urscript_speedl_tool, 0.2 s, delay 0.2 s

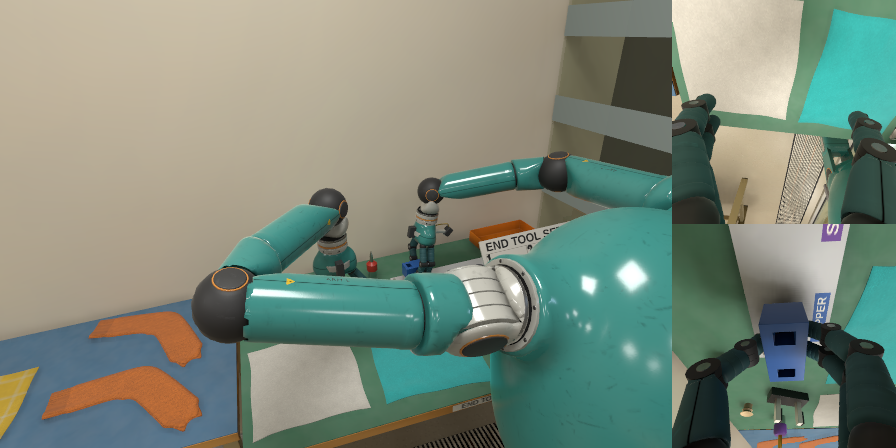R 167 656 957, -17 98 -4, 24 0 -97, 30, tips 0 -23 145, 12 24 146, -12 24 146. L -47 543 673, 0 100 0, 95 0 31, 126, tips 0 75 145, 12 -74 147, -12 -74 147. Base. Camera 1535, -5 46 89, 99 10 0

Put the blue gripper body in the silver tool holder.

speedl(in_tool([0.007, 0.000, 0.042, 0.00, 0.00, 0.00]), a=5) # right
rq_move(225) # right
set_thumb([0.000, 0.000, 0.000]) # right
set_index([0.000, 0.000, 0.000]) # right
set_middle([0.000, 0.000, 0.000]) # right
speedl(in_tool([0.000, 0.000, 0.000, 0.00, 0.00, 0.00]), a=5) # left
rq_move(0) # left
set_thumb([0.000, 0.000, 0.000]) # left
set_index([0.000, 0.000, 0.000]) # left
set_middle([0.000, 0.000, 0.000]) # left
set_base([0.000, 0.000, 0.00])
